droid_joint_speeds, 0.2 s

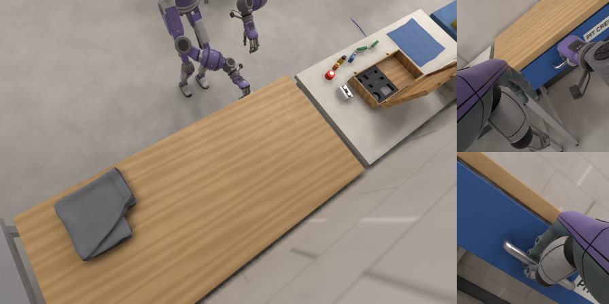R joints 73 9 -73 63 -40 -51 98, 680 8 726, 64 0 -77, 77 0 64, 0, tips 14 40 123, 21 48 124, 4 46 122, -12 48 121. L joints 76 58 -64 141 21 -81 70, 451 146 856, 17 -1 -99, -98 9 -17, 58, tips 15 -10 124, 21 -83 126, 4 -83 125, -12 -84 121. Torso joints 364. Base. Camera 1161 -626 1868, -20 27 -94, 55 82 12

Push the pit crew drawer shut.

[0.03, -0.03, 0.01, -0.09, -0.01, 0.05, 0.02, 1.00, 0.000, 0.000, 0.000, -0.001, -0.006, -0.003, 0.000, 0.000, 0.000, 0.000, 0.000, 0.000, 0.00, 0.00, 0.00, 0.00, 0.00, 0.00, 0.00, 0.40, 0.000, 0.000, 0.000, 0.000, 0.000, 0.000, 0.000, 0.000, 0.000, 0.000, 0.000, 0.000, 0.000, 0.000, 0.000, 0.00]
